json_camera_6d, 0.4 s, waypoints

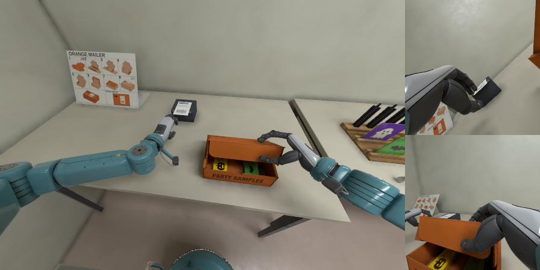R 193 44 432, -76 14 63, 12 -93 35, 44, tips 14 18 124, 21 76 125, 3 77 125. L -122 -29 581, 11 1 99, -15 99 0, 26, tips 15 -27 124, 21 -67 125, 4 -68 126. Base. Head 5 47. Camera 502, 0 -68 -73
{"right": {"position": [0.193, 0.044, 0.432], "rotation": [-0.638, -0.345, -0.689, 0.119, -0.927, 0.355], "gripper": 0.044, "thumb": [0.014, 0.018, 0.124], "index": [0.021, 0.076, 0.125], "middle": [0.003, 0.077, 0.125]}, "left": {"position": [-0.122, -0.029, 0.581], "rotation": [0.983, 0.148, -0.108, -0.149, 0.989, 0.002], "gripper": 0.026, "thumb": [0.015, -0.027, 0.124], "index": [0.021, -0.067, 0.125], "middle": [0.004, -0.068, 0.126]}, "base": [0.000, 0.000, 0.000], "head": [0.086, 0.819]}

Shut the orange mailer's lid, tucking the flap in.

{"right": {"position": [0.191, 0.065, 0.437], "rotation": [-0.653, -0.241, -0.718, 0.111, -0.968, 0.223], "gripper": 0.030, "thumb": [0.012, 0.020, 0.124], "index": [0.021, 0.075, 0.125], "middle": [0.004, 0.074, 0.125]}, "left": {"position": [-0.118, -0.083, 0.637], "rotation": [0.991, 0.096, -0.091, -0.076, 0.976, 0.204], "gripper": 0.025, "thumb": [0.015, -0.027, 0.124], "index": [0.021, -0.067, 0.125], "middle": [0.004, -0.068, 0.126]}, "base": [0.000, 0.000, 0.000], "head": [0.085, 0.819]}
